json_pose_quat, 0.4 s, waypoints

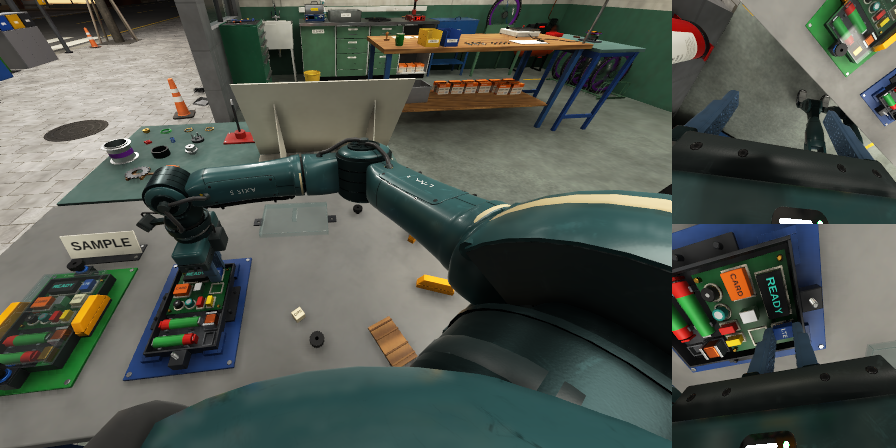R 496 -33 40, 0 0 -100, 87 -50 1, 23. L 419 416 238, 0 0 -100, 0 -100 0, 110. Base. Head -37 44. Camera 93 -49 478, 58 -43 -69, -60 -80 0
{"right": {"position": [0.496, -0.033, 0.040], "rotation": [0.003, 0.866, 0.499, 0.001], "gripper": 0.023}, "left": {"position": [0.419, 0.416, 0.238], "rotation": [0.000, 1.000, 0.000, 0.001], "gripper": 0.110}, "base": [0.000, 0.000, 0.000], "head": [-0.640, 0.768]}

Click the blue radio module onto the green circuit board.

{"right": {"rotation": [0.002, 0.866, 0.499, 0.000], "gripper": 0.038}, "left": {"position": [0.421, 0.416, 0.237], "rotation": [0.000, 1.000, 0.000, 0.000]}}
